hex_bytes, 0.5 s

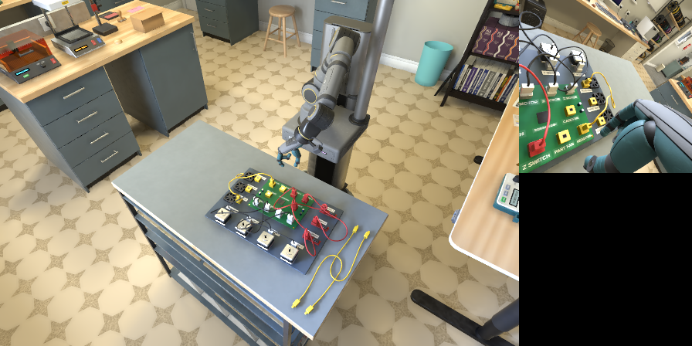R 63 776 757, 7 100 -2, -99 8 11, 19, tips 13 17 104, 13 61 105, 6 36 62. Base. Camera 1758, -4 73 68, 100 5 0

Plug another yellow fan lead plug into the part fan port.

7E362281C8D97FE38BC36800800800800800800800800800800800800
